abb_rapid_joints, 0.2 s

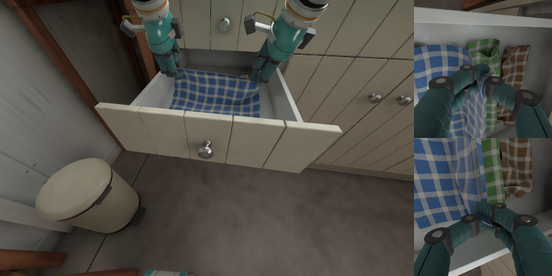R joints 115 53 -108 108 54 -49 103, 557 -83 720, 42 14 -90, 91 -8 41, 0, tips 0 -2 144, 12 0 145, -12 5 148. L joints 119 56 -114 109 -123 51 94, 560 145 721, 42 -1 -91, 91 -4 42, 0, tips 0 0 143, 12 -1 147, -12 -6 147. Torso joints 372. Base. Head 7 49. Camera 171 9 891, 66 8 -75, 12 -99 0
T_ROB_R: MoveAbsJ [115.1,52.8,-107.7,108.1,54.2,-48.9,102.6], vmax, fine, tool0;
T_ROB_R: g_MoveTo 0.0;
T_ROB_R: Set_thumb [0.0,-1.7,144.1];
T_ROB_R: Set_index [11.5,-0.3,145.3];
T_ROB_R: Set_middle [-11.5,4.6,147.7];
T_ROB_L: MoveAbsJ [119.5,56.3,-114.4,109.4,-123.1,50.7,94.0], vmax, fine, tool0;
T_ROB_L: g_MoveTo 0.0;
T_ROB_L: Set_thumb [0.0,-0.1,143.3];
T_ROB_L: Set_index [11.5,-0.6,146.6];
T_ROB_L: Set_middle [-11.5,-5.5,146.9];
Set_torso [372.0];
Set_base [0.0,0.0,0.0];
Set_head [7.0,48.7];

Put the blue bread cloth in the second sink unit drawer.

T_ROB_R: MoveAbsJ [113.7,52.4,-107.5,108.2,51.7,-49.4,104.5], vmax, fine, tool0;
T_ROB_R: g_MoveTo 0.3;
T_ROB_R: Set_thumb [0.0,27.5,123.0];
T_ROB_R: Set_index [11.5,-23.0,131.2];
T_ROB_R: Set_middle [-11.5,-23.2,129.9];
T_ROB_L: MoveAbsJ [118.0,56.4,-114.2,109.7,-125.8,50.5,95.7], vmax, fine, tool0;
T_ROB_L: Set_thumb [0.0,-28.0,122.8];
T_ROB_L: Set_index [11.5,24.9,130.2];
T_ROB_L: Set_middle [-11.5,21.1,130.9];
